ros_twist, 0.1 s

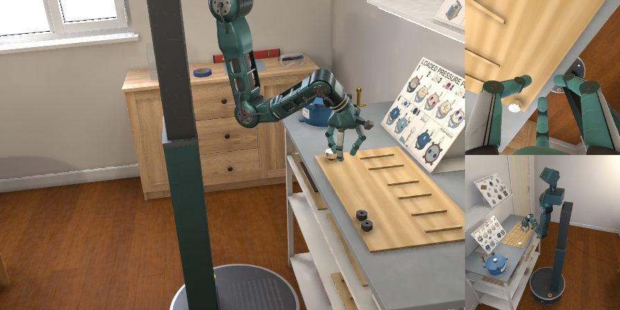R 374 -172 117, 0 1 -100, -100 1 0, 44, tips 0 -30 153, 27 15 153, -26 15 152. Base. Camera -77 -1428 782, 8 89 -45, 99 -12 -8

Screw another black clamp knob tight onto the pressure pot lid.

twist: {linear: {x: -0.012, y: -0.243, z: -0.020}, angular: {x: 0.00, y: -0.01, z: -0.34}}
gripper: {position: 0.044}
thumb: {thumb_x: 0.000, thumb_y: 0.000, thumb_z: 0.000}
index: {index_x: 0.000, index_y: 0.000, index_z: 0.000}
middle: {middle_x: 0.000, middle_y: 0.000, middle_z: 0.000}
cmd_vel: {linear: {x: 0.000, y: 0.000}, angular: {z: 0.00}}
